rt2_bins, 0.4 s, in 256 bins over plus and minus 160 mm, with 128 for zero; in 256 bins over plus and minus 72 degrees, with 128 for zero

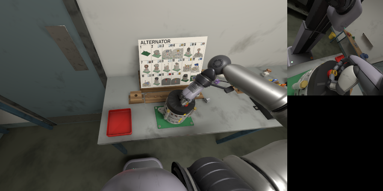R 355 -230 196, 0 0 -100, -41 91 0, 6, tips 15 25 91, 15 50 92, 5 36 60, -8 34 53. Base. Head -6 54. Camera 123 -10 616, 58 -6 -81, -10 -100 0

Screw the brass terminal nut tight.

0 128 128 128 128 128 73 255 127 121 132 127 133 131 128 128 125 128 128 126 128 128 128 128 128
